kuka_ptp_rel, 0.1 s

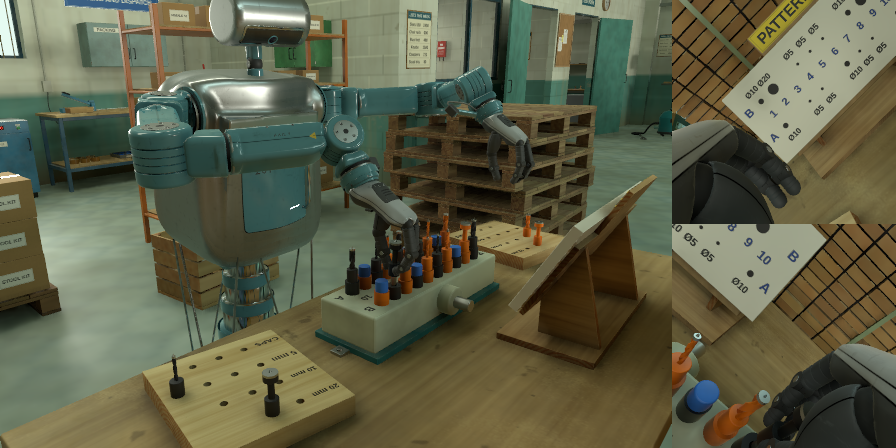R joints 92 36 -84 99 50 -76 67, 599 -151 934, 0 0 -100, 100 -3 0, 10, tips 16 35 123, 23 59 125, 5 60 125. L joints 100 59 -81 103 67 -72 44, 581 296 1009, 0 0 -100, -100 3 0, 28, tips 15 -25 124, 24 -68 125, 6 -68 125. Torso joints 257. Base. Camera 1075 -812 1238, -65 71 -28, 74 67 -2

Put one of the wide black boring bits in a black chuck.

R: PTP_REL {A1 -0.31, A2 -0.02, A3 -0.10, A4 -0.06, A5 -0.32, A6 0.23, A7 0.10}
R: GRIP(0.0)
R: SET_thumb({thumb_x -0.9, thumb_y 0.4, thumb_z 0.1})
